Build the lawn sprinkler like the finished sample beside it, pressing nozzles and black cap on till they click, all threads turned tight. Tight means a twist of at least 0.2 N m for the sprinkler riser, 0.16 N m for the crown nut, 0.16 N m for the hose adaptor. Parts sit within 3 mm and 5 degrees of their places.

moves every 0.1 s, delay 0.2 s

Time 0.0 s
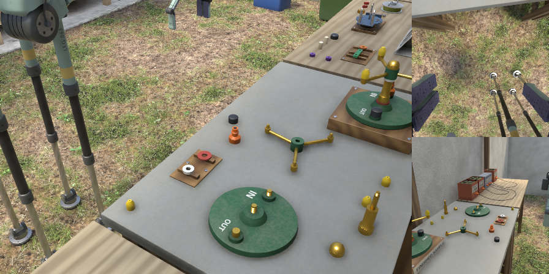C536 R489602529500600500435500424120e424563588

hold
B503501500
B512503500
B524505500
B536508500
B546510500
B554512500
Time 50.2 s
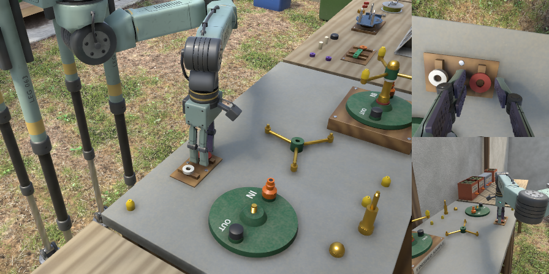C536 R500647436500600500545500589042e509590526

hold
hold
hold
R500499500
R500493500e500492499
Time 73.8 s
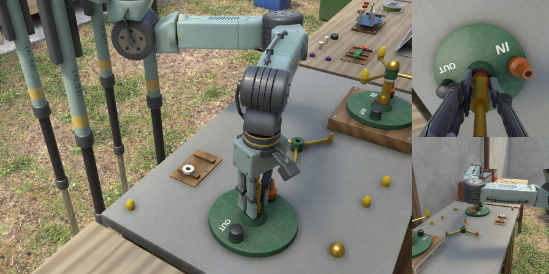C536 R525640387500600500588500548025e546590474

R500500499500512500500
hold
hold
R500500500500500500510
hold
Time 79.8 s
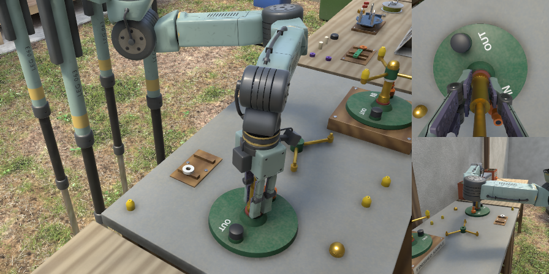C536 R525640387500600500461500592025e546586475

R500500499500555500500
R500500499500555500500e500505498
R500500499500555500500
R500500499500556500500e500505498
R500500499500556500500
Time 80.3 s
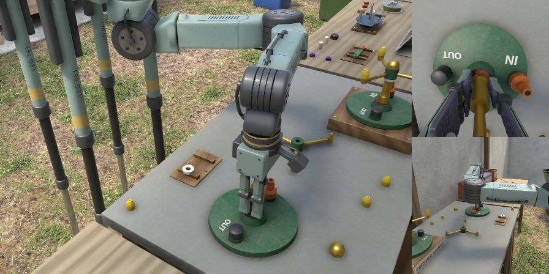C536 R525640387500600500560500580025e546588474

R500500499500556500500e500503499
R500500499500542500500
R500500499500520500500
hold
hold
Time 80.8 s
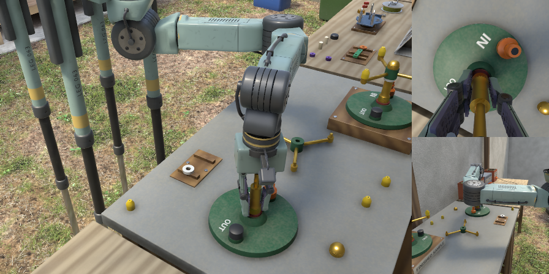C536 R525640387500600500600500502025e546591474

R500500499500500500510
hold
hold
hold
R500500500500495500500
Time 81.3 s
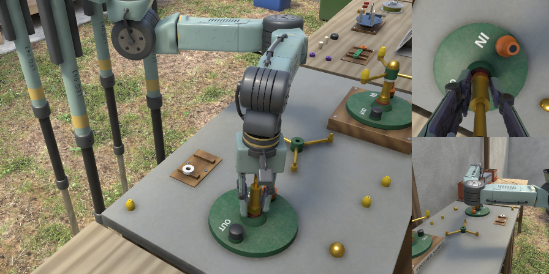C536 R524640386500600500600500500032e546591474

R500500500500476500500e500496501
R501500500500456500500
R501500501500446500500e500495502
R500500501500445500500
R500500501500444500500e500495502
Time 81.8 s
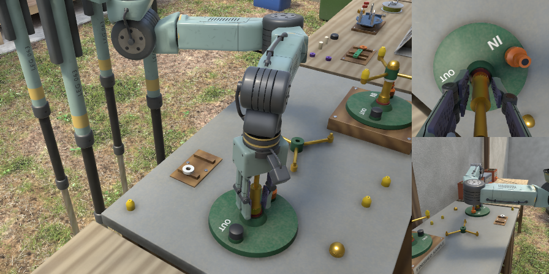C536 R525640386500600500590500543035e546590474

R500500501500444500500
R500500501500445500500e500495502
R500500500500444500500
R500500500500446500500e500494502
R500500501500446500500
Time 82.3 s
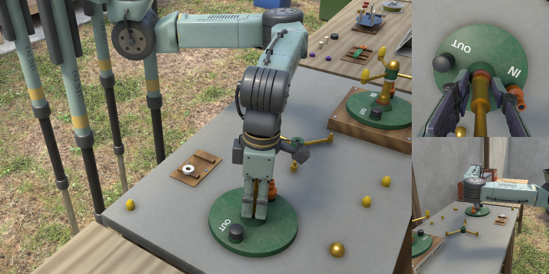C536 R525640387500600500507500600035e546588474

R500499501500445500500e499492500
R499500500500444501500
R499500500500444500500e499493500
R500500500500444500500
R499500500500444500500e499492501
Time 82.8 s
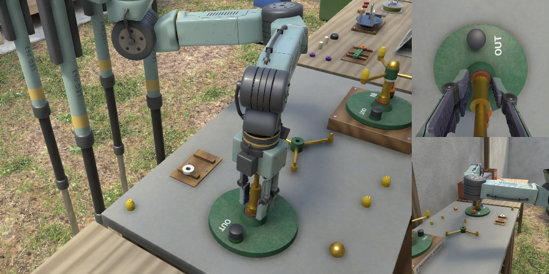C536 R524640387500600500418500557035e546585475

R499500500500443500500
R499500500500444500500e499491502
R500500499499445500500
R500500499500446500500e498490500
R500500500500444501500
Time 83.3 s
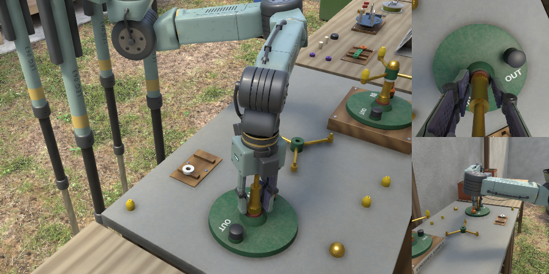C536 R524640387500600500410500457035e545580475

R500500500500445500500e498490500
R500500499500445500500
R500499499500444500500e497488499
R500500500500449500500
R500500500499468500500
